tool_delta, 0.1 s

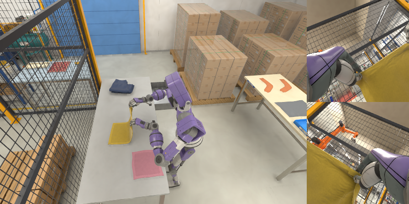R -222 1151 1181, -74 57 -36, -52 -82 -25, 0, tips 17 46 121, 21 60 126, 4 60 126, -12 53 122. L -189 1142 950, -80 57 20, 56 82 -14, 0, tips 16 -46 122, 22 -55 126, 5 -51 123, -13 -49 121. Base. Camera 2262, 0 68 74, 100 -1 0

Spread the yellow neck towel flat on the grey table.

R506479496500500500500t502520490i499480492m501489495r500500500 L506521495t502477488i498518491m500506497r500500500
